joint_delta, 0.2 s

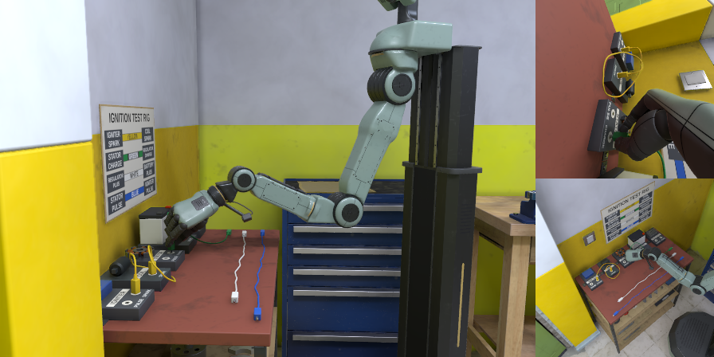R joints 3 17 99 1 -58 -53, 751 -48 64, 46 -49 -74, 79 61 9, 1, tips 21 41 148, 21 70 150, 8 54 76, -13 51 68. Torso joints 669. Base. Camera 900 1191 413, -33 -94 -14, -94 33 0

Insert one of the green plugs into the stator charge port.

R502497492503510497499t502511497i501489497m500500500r500499500 B500500500
